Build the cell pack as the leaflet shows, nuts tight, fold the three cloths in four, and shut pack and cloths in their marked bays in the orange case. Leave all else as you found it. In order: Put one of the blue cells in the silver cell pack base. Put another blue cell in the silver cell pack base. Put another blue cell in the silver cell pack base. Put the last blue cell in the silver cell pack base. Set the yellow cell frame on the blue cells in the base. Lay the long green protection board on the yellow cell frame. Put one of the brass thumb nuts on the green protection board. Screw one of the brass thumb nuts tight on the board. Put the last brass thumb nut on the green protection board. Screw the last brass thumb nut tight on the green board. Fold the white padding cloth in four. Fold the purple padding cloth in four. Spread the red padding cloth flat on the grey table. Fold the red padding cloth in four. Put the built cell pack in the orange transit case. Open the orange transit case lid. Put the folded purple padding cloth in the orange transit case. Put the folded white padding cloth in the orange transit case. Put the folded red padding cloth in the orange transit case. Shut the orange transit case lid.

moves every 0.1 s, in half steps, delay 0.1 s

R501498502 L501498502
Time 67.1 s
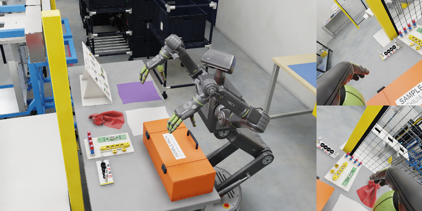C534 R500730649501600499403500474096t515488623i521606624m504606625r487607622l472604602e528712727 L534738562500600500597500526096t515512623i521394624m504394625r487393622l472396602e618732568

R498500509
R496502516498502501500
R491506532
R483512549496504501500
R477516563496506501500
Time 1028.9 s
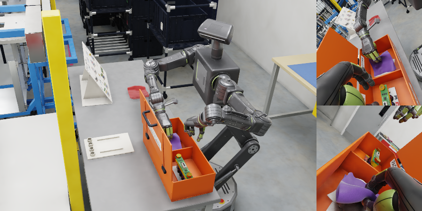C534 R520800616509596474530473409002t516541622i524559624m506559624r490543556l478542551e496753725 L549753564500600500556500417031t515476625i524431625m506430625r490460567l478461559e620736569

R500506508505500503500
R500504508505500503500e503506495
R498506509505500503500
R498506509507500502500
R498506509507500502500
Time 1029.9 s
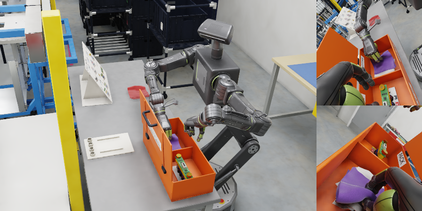C534 R519805620505599485531485406002t516541622i524559624m506559624r490543556l478542551e497754724 L549753564500600500556500417031t515476625i524431625m506430625r490460567l478461559e620736569

R500506506507500502500e506512492
R500506506504500501500e504506493
R500504506502500501500e502500493
hold
hold
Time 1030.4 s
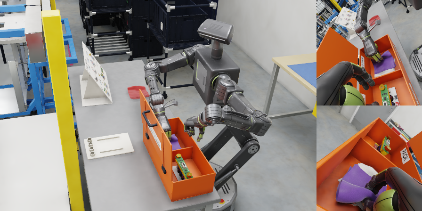C534 R518807621503599490531489406002t516541622i524559624m506559624r490543556l478542551e497755724 L549753564500600500556500417031t515476625i524431625m506430625r490460567l478461559e620736569

hold
Rt501514495i498493498
R502498501502500501500t500505498i499497499m500497499r500500503l500500502
R502500501504500501500t500492501i500504501m500505501r500498508l501498507
R501500502504500501500t499487502i500507501m500507501r500498506l500498505
R501500502502500501500t500483502i500511501m500511501r500499503
R501500502502500501500t500489501i500507500m500507500r500500502l500500502
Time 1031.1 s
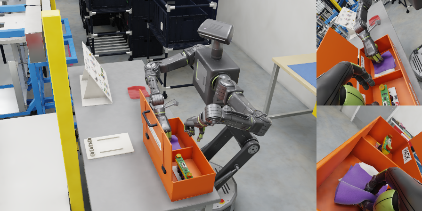C534 R518807621503600492531492405012t515535623i524562625m506562625r490541562l479540556e497755722 L549753564500600500556500417031t515476625i524431625m506430625r490460567l478461559e620736569

R501500504502500501500t500492500i500507500m500507500
R503498503502500501500r500500502
R502498501502500501500t500494500i500506500m500505500r500500502l500500502
R501500502504500501500t500496500
Rr500499501
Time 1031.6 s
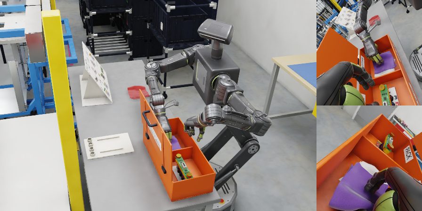C534 R518807621502600495532495405036t515521624i523573625m506573625r490541565l478540558e498754721 L549753564500600500556500417031t515476625i524431625m506430625r490460567l478461559e620736569

R502498501501500502500m500501500l501500500
hold
hold
hold
R501496504
R499494504502500501500
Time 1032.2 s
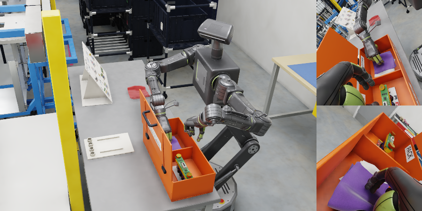C534 R519808621501600496532496405041t515519624i523575625m506575625r490540566l479540559e498753720 L549753564500600500556500417031t515476625i524431625m506430625r490460567l478461559e620736569

R500492506504500501500t500499500m500501500
R502488506504500501500
R500488506505500503500
R500488506505500503500
R502488506
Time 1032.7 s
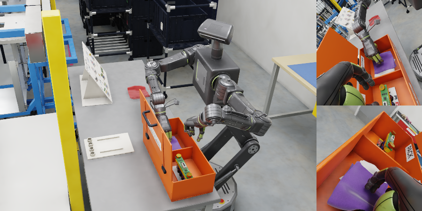C534 R518806622500600500532500405042t515518624i523575625m506576625r490540566l479540559e498751720 L549753564500600500556500417031t515476625i524431625m506430625r490460567l478461559e620736569

R501486504502500499500
R499486504
R501486504502500501500
R501486504
R501486504
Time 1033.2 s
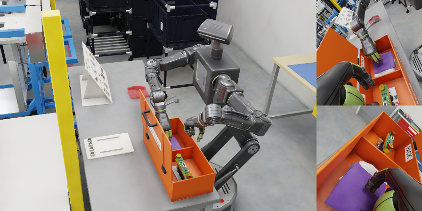C534 R518803623499600503532503405042t515518624i523575625m506576625r490540566l479540559e498749719 L549753564500600500556500417031t515476625i524431625m506430625r490460567l478461559e620736569

R501488504
R501488504
R501486504502500501500
R501486504
R501486502
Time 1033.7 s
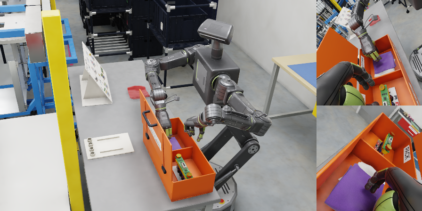C534 R518800624499600504532504405042t515518624i523575625m506576625r490540566l479540559e497747719 L549753564500600500556500417031t515476625i524431625m506430625r490460567l478461559e620736569

R501488504
R501488504
R501488504502500499500
hold
R501496502
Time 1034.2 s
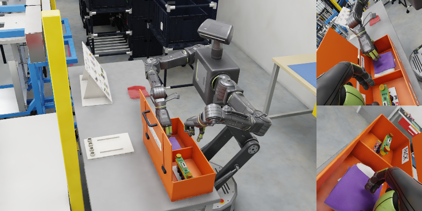C534 R518797624499600505532505405042t515518624i523575625m506576625r490540566l479540559e497745719 L549753564500600500556500417031t515476625i524431625m506430625r490460567l478461559e620736569

hold
hold
R503496503t500499500i500501500
R503484503
R501466502498500501500m500501500
R501442502496500501500e498464499
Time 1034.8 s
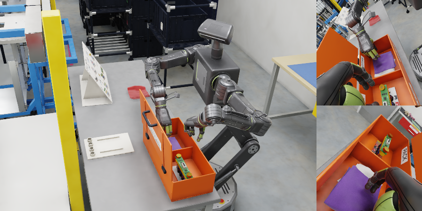C534 R518794624499600505532505405043t515517624i524576625m506576625r490540566l479540559e497744719 L549753564500600500556500417031t515476625i524431625m506430625r490460567l478461559e620736569

R501424504t500499500i500501500m500501500
R499420511498500499500m500501500e497454505
R495426518496500499500t500498500i500502500m500501500e494448516
R487448540i500501500m500501500e488458537
R481470562498500499500t500498500i500502500m500502500e483482553
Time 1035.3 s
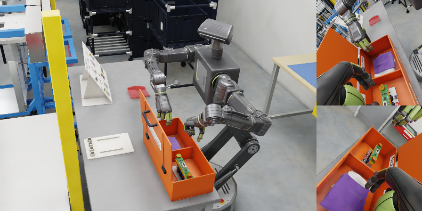C534 R517775626498600501532502405046t515516624i524578625m507577625r490540566l479540559e496732722 L549753564500600500556500417031t515476625i524431625m506430625r490460567l478461559e621736569

R475484577e480500567
R472490581t500498500i500502500m500502500e483504574
R472492581499500498500e487504575
R473494583m500501500e492506576 L502498501
R473496583i500501500e496506576
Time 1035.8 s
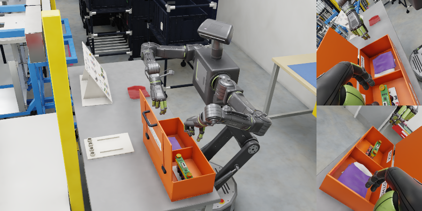C534 R509772647500600500532500405051t515514624i524580625m507580625r490540566l479540559e491731742 L549753564500600500556500417031t515476625i524431625m506430625r490460567l478461559e620736569

R475502583e500510575
R474506581e504512576
R474510581500500500500t500499500m500501500
R477512582
R477512582i500501500
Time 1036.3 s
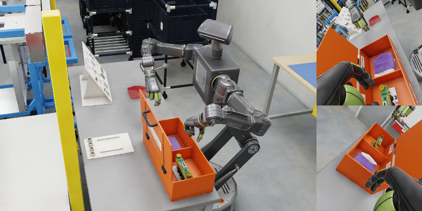C534 R502774669499600499532500405052t515513624i524580625m507581625r490540566l479540559e492734765 L549753564500600500556500417031t515476625i524431625m506430625r490460567l478461559e620737569

R475512583499502498500
R475512583e526510573
R475512583
R474512581t500499500m500501500
R474512581
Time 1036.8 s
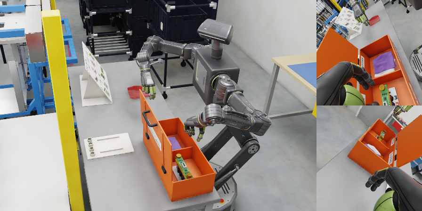C534 R494778692500600499531499405053t515513624i524581625m507581625r490540566l479540559e499738786 L549753564500600500556500417031t515476625i524431625m506430625r490460567l478461559e620736569

R475512583500502500500
R475512583
R475512583i500501500e541502552
R474512581e539498545
R474512581t500499500e537500539
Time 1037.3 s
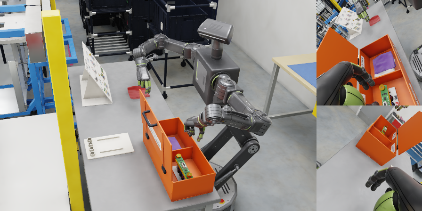C534 R487781715500600498530498405054t515512624i524582625m507582625r490540566l479540559e510741802 L549753564500600500556500417031t515476625i524431625m506430625r490460567l478461559e620736569

R474512581500502500500e539500538
R475512583
R475512583
R475512583i500501500m500501500
R475512583
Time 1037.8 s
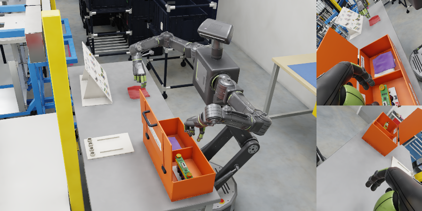C534 R480785737500600498529498404055t515511624i524582625m507582625r490540566l479540559e520742813 L549753564500600500556500417031t515476625i524431625m506430625r490460567l478461559e620736569

R474516581
R476528574500502500500
R479538569
R482548564499500498500
R484552557
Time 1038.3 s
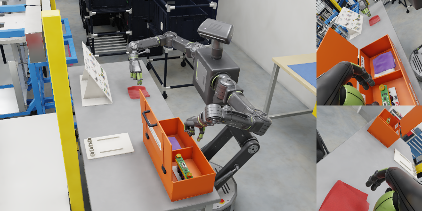C534 R473793757500600497528497404056t515511624i524583625m507583625r490540566l479540559e527743817 L549753564500600500556500417031t515476625i524431625m506430625r490460567l478461559e620736569

R488540543500500500500
R492526528
R496512514
hold
hold
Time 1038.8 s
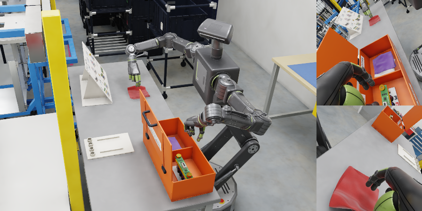C534 R471801766501600497528497404056t515511624i524583625m507583625r490540566l479540559e528745818 L549753564500600500556500417031t515476625i524431625m506430625r490460567l478461559e620736569

hold
hold
hold
R499498498
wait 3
R503506503498500501500
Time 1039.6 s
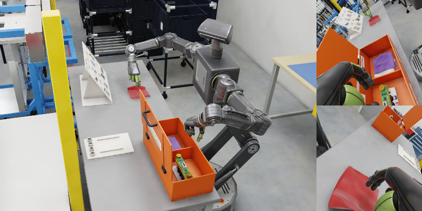C534 R470801765501600497528497404056t515511624i524583625m507583625r490540566l479540559e527745817 L549753564500600500556500417031t515476625i524431625m506430625r490460567l478461559e620736569

R503512503i500499500m500499500
R502520506
R502528506
R502532506498500499500e495500497
R501530504e493502496
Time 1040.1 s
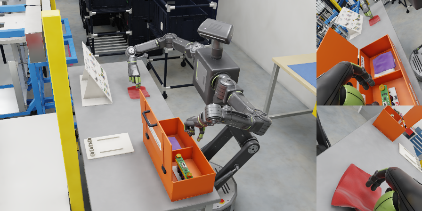C534 R471806766501600496528496404056t515511624i524582625m507582625r490540566l479540559e528746817 L549753564500600500556500417031t515476625i524431625m506430625r490460567l478461559e620736569

R501522502
R502516499
hold
R502500501
hold
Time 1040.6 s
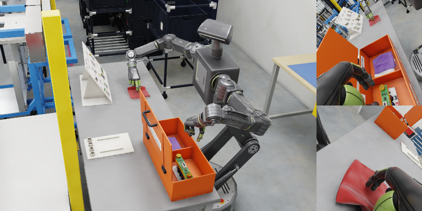C534 R471812766501600495528495404055t515511624i524582625m507582625r490540566l479540559e527747817 L549753564500600500556500417031t515476625i524431625m506430625r490460567l478461559e620736569

hold
R501500502
R501506502
R502510499
R502510499
